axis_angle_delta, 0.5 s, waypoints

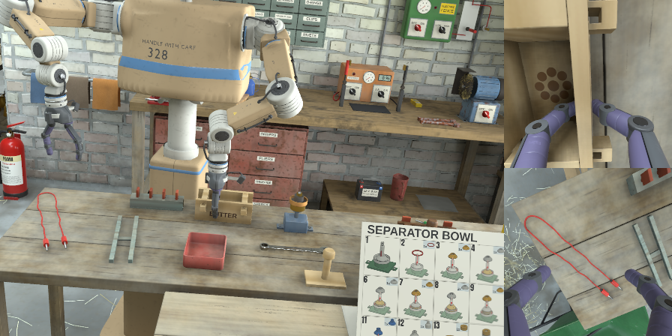R 370 -262 200, 0 10 -100, 29 95 9, 93, tips 0 -55 146, 0 55 146. L 276 190 29, 0 2 -100, 99 12 0, 5, tips 0 10 145, 0 -12 146. Base. Camera 1764 449 812, -92 -10 -38, -14 99 9

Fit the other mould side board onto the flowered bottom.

right position: 0.0 0.0 0.0; gripper: 9.3; thumb: 0.0 -0.1 0.0; index: 0.0 0.0 0.0
left position: -0.3 -0.1 -0.1; rotation: -0.09 0.95 -0.29 0.3; gripper: 0.0; thumb: 0.0 -2.7 -1.6; index: 0.0 4.1 -3.0
base: 0.0 0.0 0.0
